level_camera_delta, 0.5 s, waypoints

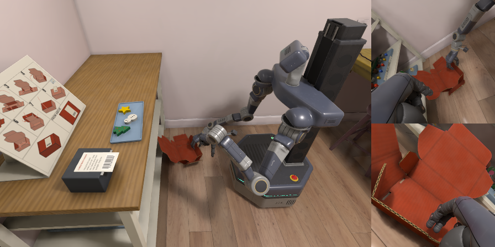R 69 1271 1241, -16 99 -5, -94 -16 -31, 30, tips 15 24 125, 24 69 125, 6 69 125, -10 40 66, -22 39 60. L 118 820 793, 0 100 0, 24 0 -97, 59, tips 15 5 124, 15 -94 127, 7 -44 74, -10 -40 66, -21 -39 59. Base. Camera 1310, -1 63 78, 100 2 0

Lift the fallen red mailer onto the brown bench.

R500503500500501500482t500509500i500490500m500490500r500500500l500500500 L500500500500500500499i499496499m500500500r500500500l500500499 B500500500
